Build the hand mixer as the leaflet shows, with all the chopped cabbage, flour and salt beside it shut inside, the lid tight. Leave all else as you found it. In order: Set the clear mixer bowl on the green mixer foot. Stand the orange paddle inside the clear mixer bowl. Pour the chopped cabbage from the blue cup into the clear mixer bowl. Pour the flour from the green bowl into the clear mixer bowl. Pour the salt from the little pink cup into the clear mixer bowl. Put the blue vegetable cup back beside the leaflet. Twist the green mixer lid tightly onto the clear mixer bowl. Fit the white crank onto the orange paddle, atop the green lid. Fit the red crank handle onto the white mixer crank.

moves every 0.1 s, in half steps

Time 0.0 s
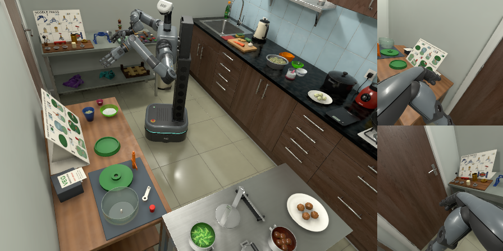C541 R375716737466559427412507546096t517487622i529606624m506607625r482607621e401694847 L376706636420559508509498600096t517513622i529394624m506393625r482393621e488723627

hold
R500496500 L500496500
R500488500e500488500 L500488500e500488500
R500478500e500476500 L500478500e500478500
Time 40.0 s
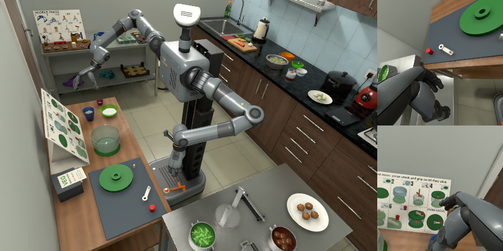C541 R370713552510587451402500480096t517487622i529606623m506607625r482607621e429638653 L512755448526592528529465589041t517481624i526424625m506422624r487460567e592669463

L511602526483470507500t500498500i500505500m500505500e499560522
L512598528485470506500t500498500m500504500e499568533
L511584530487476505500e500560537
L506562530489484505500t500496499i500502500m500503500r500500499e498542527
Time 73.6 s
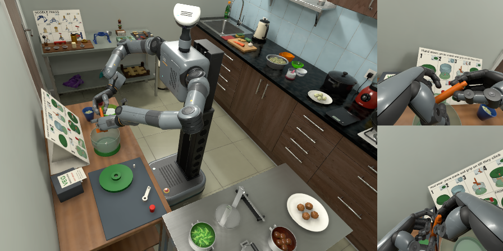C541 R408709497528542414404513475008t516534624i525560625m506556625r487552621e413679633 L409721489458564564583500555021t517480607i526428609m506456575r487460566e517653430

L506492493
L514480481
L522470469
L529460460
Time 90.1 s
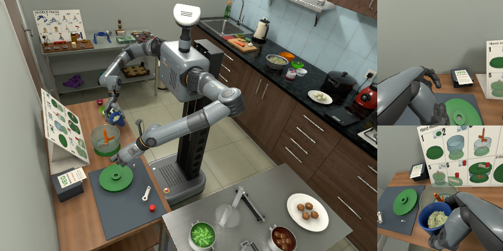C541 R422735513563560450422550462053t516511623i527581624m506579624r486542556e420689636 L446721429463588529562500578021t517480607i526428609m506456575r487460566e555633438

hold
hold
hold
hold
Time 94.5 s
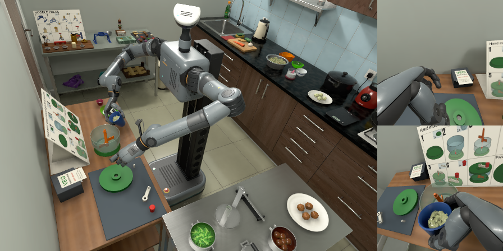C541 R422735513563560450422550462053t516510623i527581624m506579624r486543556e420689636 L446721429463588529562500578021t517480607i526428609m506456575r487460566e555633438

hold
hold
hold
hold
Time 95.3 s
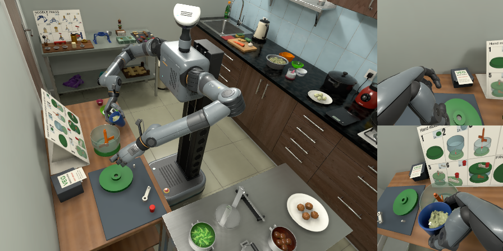C541 R422735513563560450422550462053t516510623i527581624m506579624r486543556e420689636 L446721429463588529562500578021t517480607i526428609m506456575r487460566e555633438

R503498497502504495500
R504498494506506489500
R508496492509510481500
R511496489513514475500
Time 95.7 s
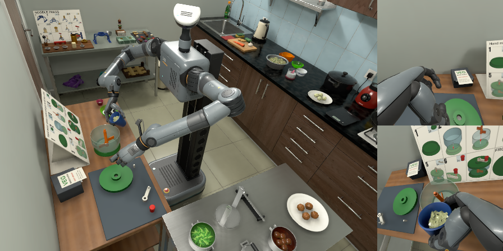C541 R424734512566555449426560469053t516510623i527581624m506579624r486543556e419690634 L446721429463588529562500578021t517480607i526428609m506456575r487460566e555633438

R512496488514516472500
R511496489514516470500
R508496488514516470500
R508496488512518471500
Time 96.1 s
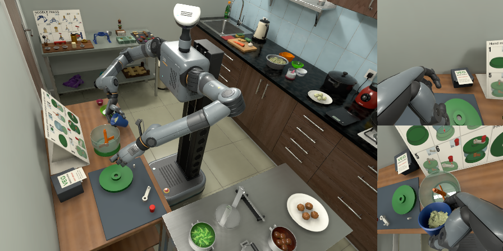C541 R426733509571545446439578485053t516510623i527581624m506579624r486543556e417692628 L446721429463588529562500578021t517480607i526428609m506456575r487460566e555633438

R506498489511518469500
R506498489511518469500e504520483
R504496490509518470500
R504496490507518469500
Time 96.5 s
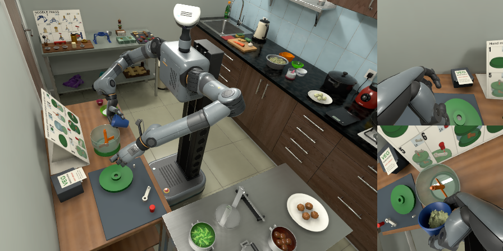C541 R427732506572533439458591498053t516510623i527581624m506579624r486543556e418696625 L446721429463588529562500578021t517480607i526428609m506456575r487460566e555634438

R502496488507518469500
R502498488507518469500
R499498487504518468500
R499496487502518469500
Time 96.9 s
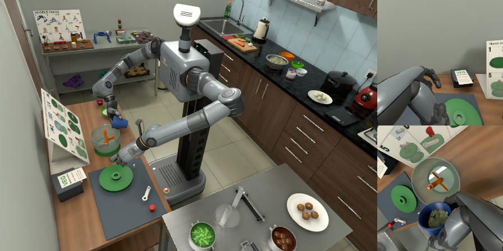C541 R427731503569517430481598506053t516510623i527581624m506579624r486543556e419700622 L446721429463588529562500578021t517480607i526428609m506456575r487460566e555634438

R498496490502518469500
R498496490501518467500
R496496491499518468500
R496496491499518468500
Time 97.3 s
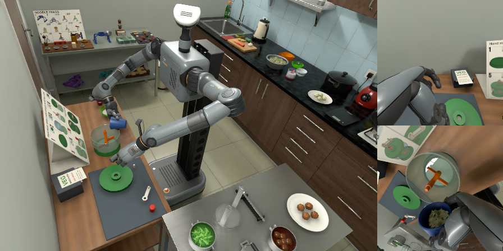C541 R426730501562502421507599507053t516510623i527581624m506579624r486543556e422704621 L446721429463588529562500578021t517480607i526428609m506456575r487460566e555634438

R494494492498518468500
R494496492495518467500
R495498493495518467500
R493498494496518469500
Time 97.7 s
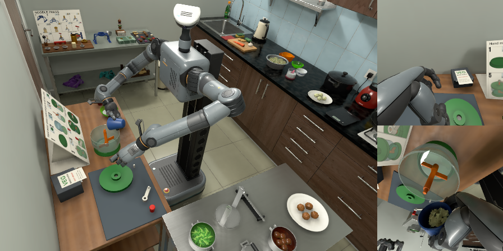C541 R424728499549485414532595502053t516510623i527581624m506579624r486543556e427709621 L446721429463588529562500578021t517480607i526428609m506456575r487460566e555634438

R493498494493518468500
R493500494491518469500
R494502496491518469500
R492500497489518470500
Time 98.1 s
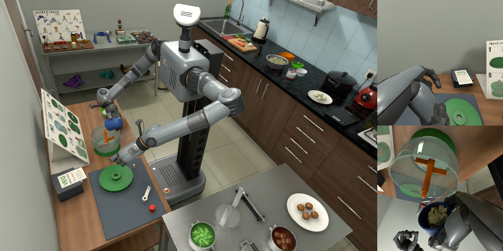C541 R422728497531470410553584490053t517510623i527581624m506579624r486543556e434714621 L446721429463588529562500578021t517480607i526428609m506456575r487460566e555634438

R492500497489518470500
R494500496488518470500
R495498498488518472500
R493498499489516474500
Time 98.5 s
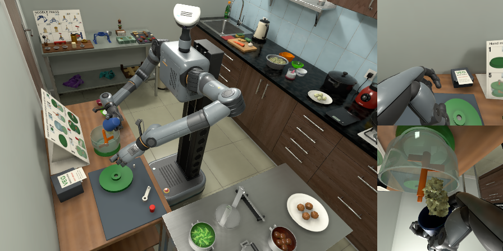C541 R419727497511457410568570475053t517510623i527581624m506579624r486543556e443720621 L446721429463588529562500578021t517480607i526428609m506456575r487460566e555634438

R496496500490512480500t501518498i499491499m500491498
R496498500492510486500
R497498499496506491500
R500500500
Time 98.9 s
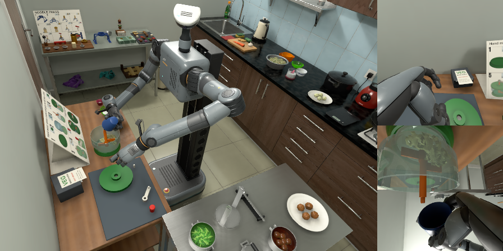C541 R418727497502452412572561468053t516510623i527581624m506579624r486543556e449722620 L446721429463588529562500578021t517480607i526428609m506456575r487460566e555634438

hold
hold
hold
hold
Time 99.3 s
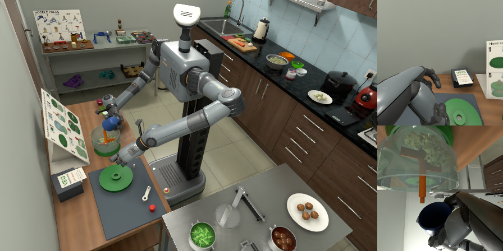C541 R418727497502452412572561468053t516510623i527581624m506579624r486543556e449722620 L446721429463588529562500578021t517480607i526428609m506456575r487460566e555634438

hold
hold
hold
hold
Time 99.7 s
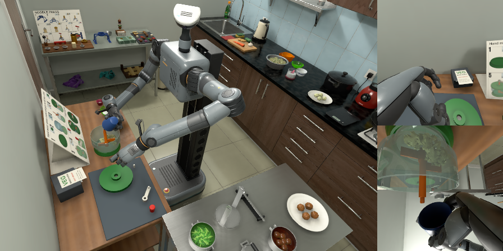C541 R418727497502452412572561468053t516510623i527581624m506579624r486543556e449722620 L446721429463588529562500578021t517480607i526428609m506456575r487460566e555634438

hold
hold
hold
hold
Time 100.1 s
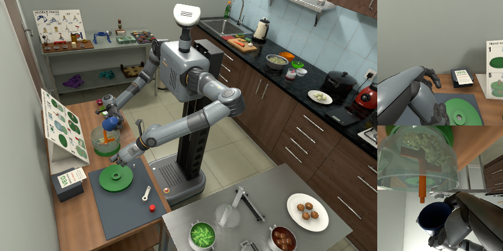C541 R418727497502452412572561468053t516510623i527581624m506579624r486543556e449722620 L446721429463588529562500578021t517480607i526428609m506456575r487460566e555634438

hold
hold
hold
hold
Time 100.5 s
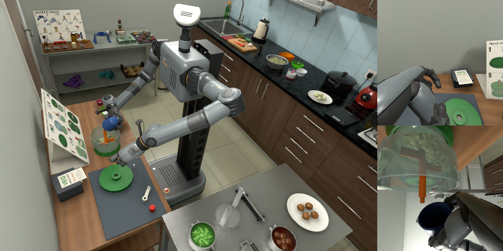C541 R418727497502452412572561468053t516510623i527581624m506579624r486543556e449722620 L446721429463588529562500578021t517480607i526428609m506456575r487460566e555634438

hold
hold
hold
hold
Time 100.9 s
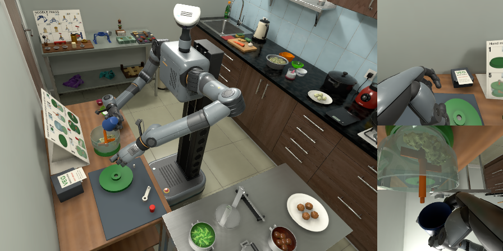C541 R418727497502452412572561468053t516510623i527581624m506579624r486543556e449722620 L446721429463588529562500578021t517480607i526428609m506456575r487460566e555634438

hold
hold
hold
hold
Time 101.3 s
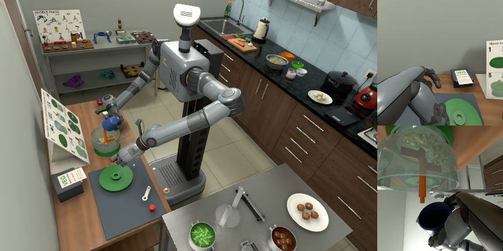C541 R418727497502452412572561468053t516510623i527581624m506579624r486543556e449722620 L446721429463588529562500578021t517480607i526428609m506456575r487460566e555634438

R503498501502496506500
R503498503504492514500
R503496503507488521500
R504496505510484528500
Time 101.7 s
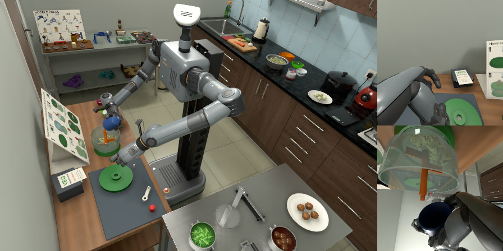C541 R419726497513457411566571476053t516510623i527581624m506579624r486543556e445721621 L446721429463588529562500578021t517480607i526428609m506456575r487460566e555634438

R507494506513480536500
R509490507513476542500
R509490507515474546500
R509490507515474546500
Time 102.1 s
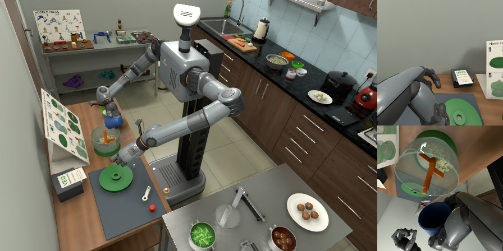C541 R422725499540475412543590494053t516511623i527581624m506579624r486543556e433713622 L446721429463588529562500578021t517480607i526428609m506456575r487460566e555634438

R509490507513474547500
R510494509511474547500
R505498511506474550500
R502500514501474549500
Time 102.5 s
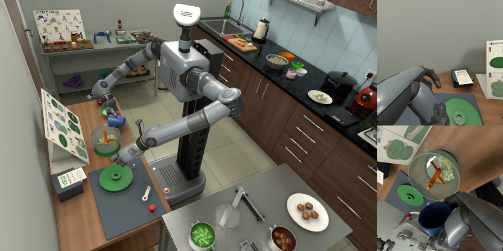C541 R425726501561500421507600505053t516511623i527581624m506579624r486543556e423704622 L446721429463588529562500578021t517480607i526428609m506456575r487460566e555634438

R503502516497474549500
R503504516494472548500
R503504516496472547500
R503504516497474549500
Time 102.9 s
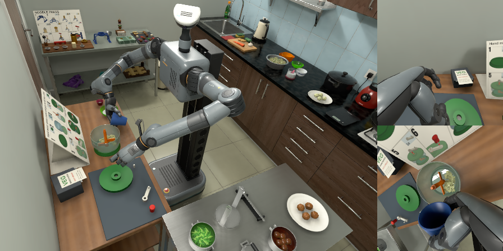C541 R426727505572523434469595500053t516511623i527581624m506579624r486543556e418697624 L446721429463588529562500578021t517480607i526428609m506456575r487460566e555634438

R501504519495476550500e493478514
R492502523494478548500
R466500538495490545500
R438496554496502541500
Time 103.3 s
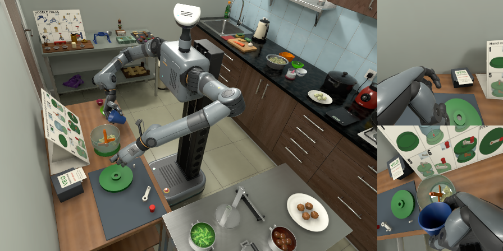C541 R421729512566546441438578492053t516510623i527581624m506579624r486543556e417691629 L446721429463588529562500578021t517480607i526428609m506456575r487460566e555633438

R423502565495510539500
R419512565494512537500
R420520564494512537500
R422528561494512537500
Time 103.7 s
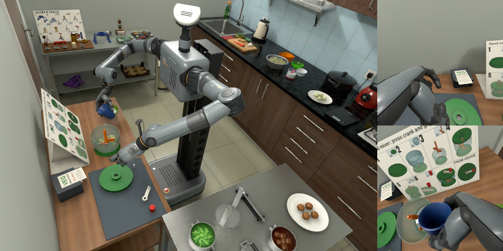C541 R402732526545560434418557496053t516510623i527581624m506579624r486543556e422682644 L446721429463588529562500578021t517480607i526428609m506456575r487460566e555633438

R423534560494514537500
R425538560494514537500
R425542560494514537500
R425542560494514537500
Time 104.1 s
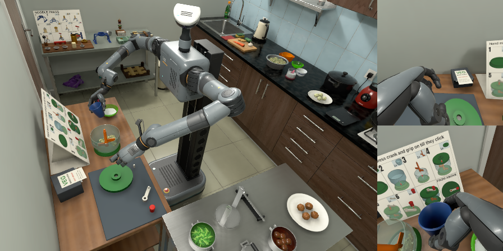C541 R385741539520566428405531503053t516510623i527581624m506579624r486543556e429677652 L446721429463588529562500578021t517480607i526428609m506456575r487460566e555633438

R425542560494514537500
R427544559494514537500
R432548555494512533500e551566509
R441550546495512528500e560584499
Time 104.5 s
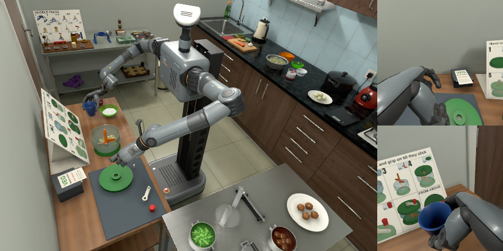C541 R369751551497565424401506510053t516510623i527581624m506579624r486543556e437684655 L446721429463588529562500578021t517480607i526428609m506456575r487460566e555633438

R465556530497508519500t503518498e554582488
R488560514e540568481
R498552501e528552479
R502538499e519536483
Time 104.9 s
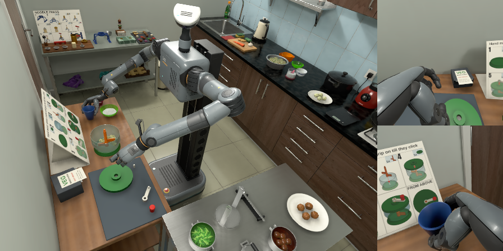C541 R365762554491564424401500512053t517510624i527581624m506579624r486543556e445698652 L446721429463588529562500578021t517480607i526428609m506456575r487460566e555633438

R502520499e511520491
R500506500500502500500e505508496
hold
hold
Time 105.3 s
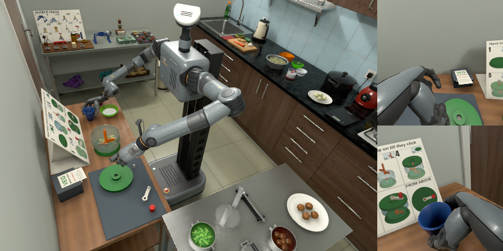C541 R365764554490564424401500513053t517510624i527581624m506579624r486543556e447700651 L446721429463588529562500578021t517480607i526428609m506456575r487460566e555633438

hold
Rt500514499i499493500m500493499
Rt500505500i500497500m500497500
Rt500499500i500501500m500501500
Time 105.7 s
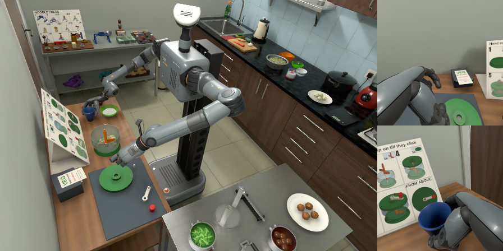C541 R365763554490564424401500513054t517509624i527581625m506579625r486543556e447700651 L446721429463588529562500578021t517480607i526428609m506456575r487460566e555633438

Ri500501500
Rt501499500i500502500m500502500
Rt501498500i500502500m500502500
Rt500495500i500505500m500506500r500499501
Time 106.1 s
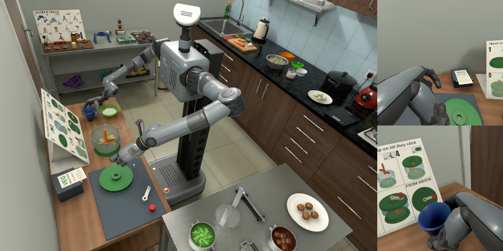C541 R365763554490564424401500513059t518507624i527584625m506582625r486543556e447700651 L446721429463588529562500578021t517480607i526428609m506456575r487460566e555633438

Rt500491500i501510500m500512500r500499505
Rt499488500i501513500m500516500r500497506
Rt500492500r500498507
Rt500496500m500506500r500499505
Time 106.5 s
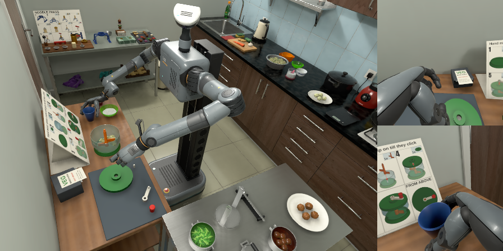C541 R365763554490564424401500513085t517496624i528597625m506597625r487540563e447700651 L446721429463588529562500578021t517480607i526428609m506456575r487460566e555633438

Rr500500504
hold
hold
hold
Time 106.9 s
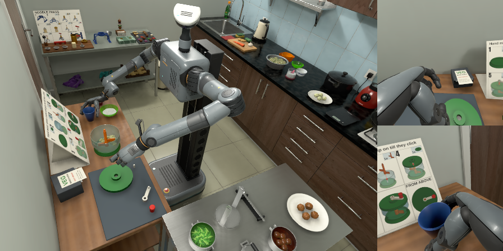C541 R365763554490564424401500513086t517495624i528598625m506598625r487540566e447700651 L446721429463588529562500578021t517480607i526428609m506456575r487460566e555633438

hold
hold
hold
hold
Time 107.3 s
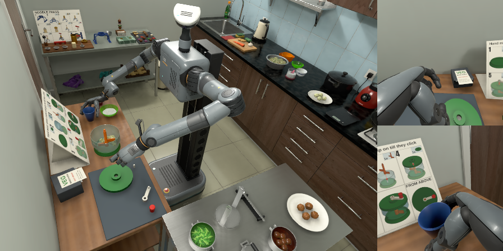C541 R365763554490564424401500513086t517495624i528598625m506598625r487540566e447700651 L446721429463588529562500578021t517480607i526428609m506456575r487460566e555633438

hold
hold
hold
hold
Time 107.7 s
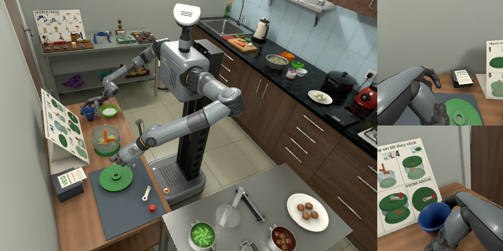C541 R365763554490564424401500513086t517495624i528598625m506598625r487540566e447700651 L446721429463588529562500578021t517480607i526428609m506456575r487460566e555633438

hold
hold
hold
hold
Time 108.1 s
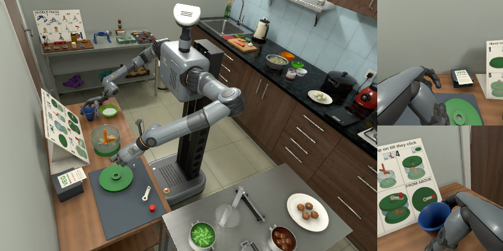C541 R365763554490564424401500513086t517495624i528598625m506598625r487540566e447700651 L446721429463588529562500578021t517480607i526428609m506456575r487460566e555633438

hold
hold
hold
hold
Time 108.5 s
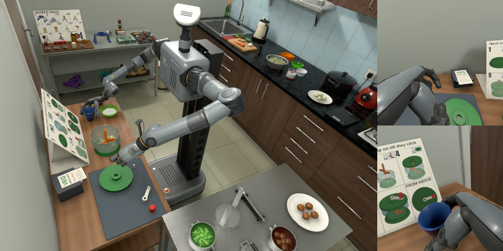C541 R365763554490564424401500513086t517495624i528598625m506598625r487540566e447700651 L446721429463588529562500578021t517480607i526428609m506456575r487460566e555633438

hold
hold
hold
hold
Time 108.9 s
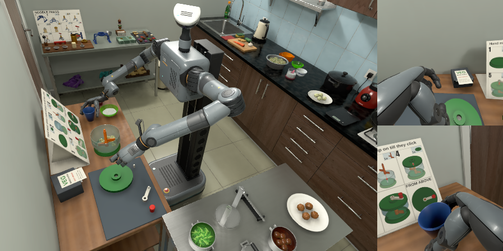C541 R365763554490564424401500513086t517495624i528598625m506598625r487540566e447700651 L446721429463588529562500578021t517480607i526428609m506456575r487460566e555633438

hold
hold
hold
hold
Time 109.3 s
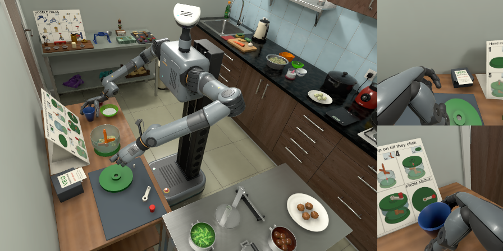C541 R365763554490564424401500513086t517495624i528598625m506598625r487540566e447700651 L446721429463588529562500578021t517480607i526428609m506456575r487460566e555633438

hold
hold
hold
hold
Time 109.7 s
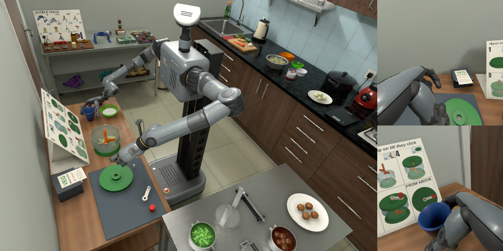C541 R365763554490564424401500513086t517495624i528598625m506598625r487540566e447700651 L446721429463588529562500578021t517480607i526428609m506456575r487460566e555633438

hold
R500486506t500505500i499494500m500495500
R503466516t500511500i499488500m500489500e510486518
R503446527t500511500i499488500m500489500e512470530
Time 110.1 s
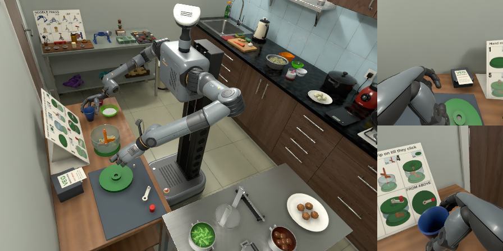C541 R366759556490564424401500513071t517503624i527589625m506591625r487540566e448699653 L446721429463588529562500578021t517480607i526428609m506456575r487460566e555633438

R508438534502498504500t500511500i499488500m500488500
R515452535505490511500t500506500m500488500
R521476535509484520500t500498500i500501500m500488500
R525492533512480523500m500488500
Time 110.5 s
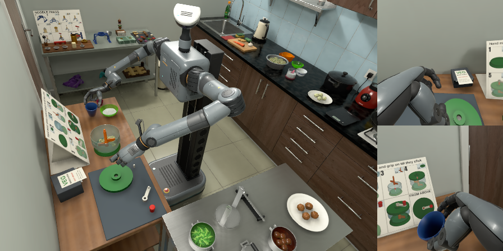C541 R370750564489567427401489505060t516504624i527586625m506577625r487540566e450689660 L446721429463588529562500578021t517480607i526428609m506456575r487460566e555633438

R526500530512480523500t501503500i500498500m500500499
R526502530511480526500t501511500i500494500m500500499r500500498
R528504530511478526500t501517499i499491499m500498498r500500497
R528504530512478523500t501517498i499491499m500493498
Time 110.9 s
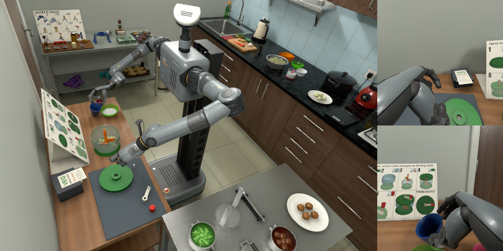C541 R376751570488571431405471487043t517517623i526579624m506573623r487540564e454683664 L446721429463588529562500578021t517480607i526428609m506456575r487460566e555633438

R526502530512480523500t500514498i499491499m500491498r500500497e505468513
R526502530512480523500t500511498i499491499m500491499r500500497e503468512
R524504531513480525500t499498501i500498501m500500502r500500504e502470510
R528504530511480526500t499498502i500498501m500502502r500500505e499468509
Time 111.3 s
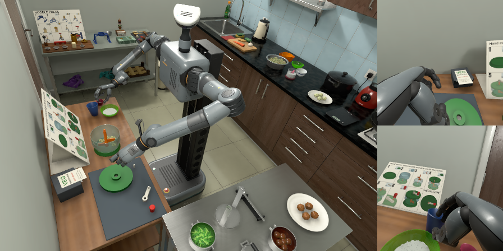C541 R381752577484575436415456470027t517526622i526571624m506566623r487540564e456676667 L446721429463588529562500578021t517480607i526428609m506456575r487460566e555634438

R526502530510480524500t499498502i500498501m500503502e499468507
R526502530511482521500t500502500i500499500m500499500r500500501e500474504
R524502527511482521500t501510498i500495499m500495499r500500497
R519502520509486516500t500501500i500499500m500501500r500499500
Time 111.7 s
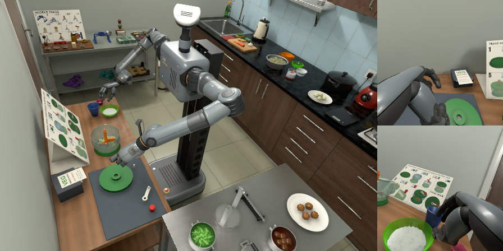C541 R387752583479577440429446455020t517529623i525568624m506565624r487540565e456670669 L446721429463588529562500578021t517480607i526428609m506456575r487460566e555634438

R513502514505490511500t500498501m500502501r500500501
R505502507502494506500m500503501
R501500502
Rt500499500
